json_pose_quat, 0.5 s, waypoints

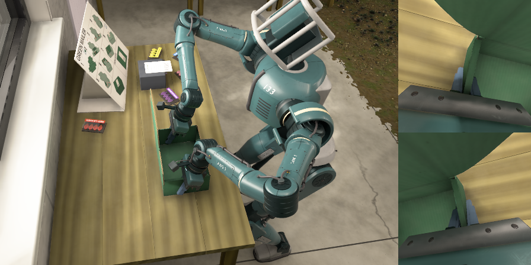R 451 -8 29, 41 0 -91, -1 -100 0, 10. L 442 222 22, 38 0 -92, 0 -100 0, 9. Base. Camera 556 978 1111, -15 -67 -73, -98 19 3
{"right": {"position": [0.451, -0.008, 0.029], "rotation": [0.000, -0.978, 0.005, -0.207], "gripper": 0.010}, "left": {"position": [0.442, 0.222, 0.022], "rotation": [0.000, -0.981, -0.002, -0.196], "gripper": 0.009}, "base": [0.000, 0.000, 0.000]}

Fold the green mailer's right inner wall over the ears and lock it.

{"right": {"position": [0.453, -0.011, 0.029], "rotation": [-0.004, -0.978, 0.004, -0.206], "gripper": 0.005}, "left": {"position": [0.443, 0.223, 0.016], "rotation": [0.003, -0.978, -0.006, -0.207], "gripper": 0.008}}
